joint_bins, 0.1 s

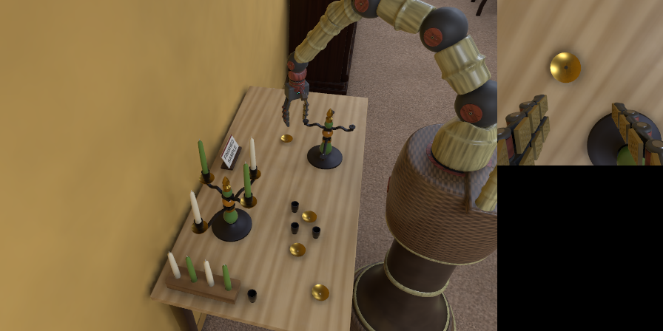R joints 27 45 28 71 0 36 24, 624 -306 148, -1 0 -100, -78 -63 1, 72. Torso joints 419. Base. Camera 301 1000 1177, 28 -66 -70, -94 -35 -5

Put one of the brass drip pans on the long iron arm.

128 133 127 123 128 128 113 139 128 128 128 128
